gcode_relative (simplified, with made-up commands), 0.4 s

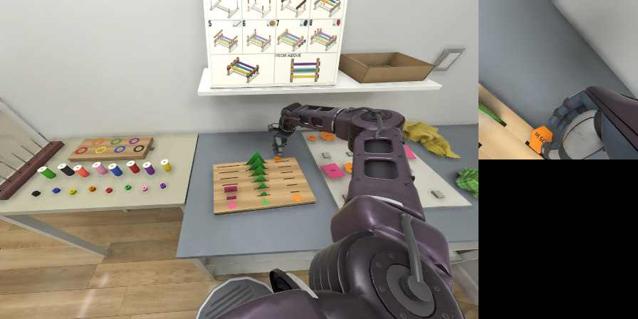R 493 -436 52, -41 16 -90, 84 -32 -43, 21, tips 13 22 105, 20 55 106, 5 56 105, -8 34 55, -18 33 50. Base. Head -28 47. Camera 121 -41 556, 60 -32 -73, -47 -88 0

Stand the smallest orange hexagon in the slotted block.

G91 G1 X4.7 Y-0.2 Z-5.2 A2.8 B6.9 C0.3 S13.3
M100 (thumb) 0.0 0.9 -1.0
M100 (index) 0.1 -3.8 -0.9
M100 (middle) 0.0 0.5 -1.0
M100 (ring) -1.0 -0.1 0.0
M100 (little) -0.5 -0.1 1.8
